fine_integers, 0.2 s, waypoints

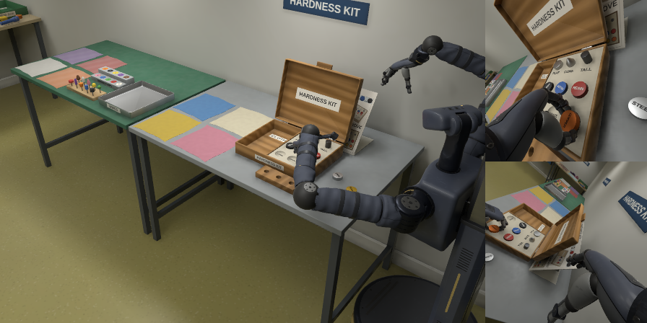R 408 -229 360, 0 0 -100, 100 0 0, 96, tips 15 -12 123, 21 106 124, 4 106 125, -13 107 122, -28 104 102. L 580 115 72, 0 0 -100, -76 64 0, 36, tips 15 -20 124, 24 -71 125, 6 -72 125, -10 -43 56, -22 -41 51. Base. Camera -400 1415 1123, 61 -58 -55, -69 -72 -1
40766,-22894,35983,-22205,-22212,4,9600,1493,-1205,12306,2112,10564,12424,394,10632,12533,-1255,10668,12163,-2816,10435,10223,57970,11460,7174,13237,-28479,25,3610,1512,-2049,12414,2386,-7146,12513,601,-7173,12478,-1007,-4328,5567,-2206,-4142,5079,0,0,0

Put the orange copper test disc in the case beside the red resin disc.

40754,-22906,35986,-22206,-22214,-2,9600,1492,-1200,12307,2113,10562,12425,393,10631,12533,-1256,10666,12164,-2816,10434,10224,57965,11464,7095,13246,-28483,27,2196,1562,-2749,12314,2336,-6746,12463,601,-6773,12378,-1037,-4267,5590,-2156,-4147,5112,-21,0,-1
